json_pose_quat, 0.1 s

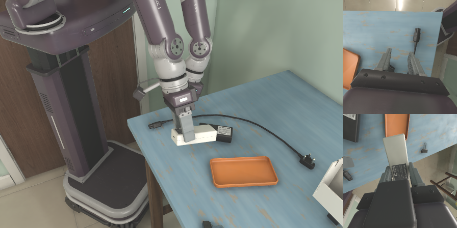R 498 -194 154, 32 -15 -94, 69 -64 33, 47. L 413 -59 80, -14 -30 -94, -71 69 -12, 46. Camera 706 -662 666, -35 66 -66, 88 47 0
{"right": {"position": [0.498, -0.194, 0.154], "rotation": [0.133, 0.898, 0.403, 0.117], "gripper": 0.047}, "left": {"position": [0.413, -0.059, 0.080], "rotation": [0.123, 0.377, -0.911, 0.116], "gripper": 0.046}}

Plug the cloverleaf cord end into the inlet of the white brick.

{"right": {"position": [0.498, -0.194, 0.155], "rotation": [0.133, 0.898, 0.403, 0.118], "gripper": 0.037}, "left": {"position": [0.383, -0.058, 0.073], "rotation": [0.115, 0.401, -0.905, 0.087]}}
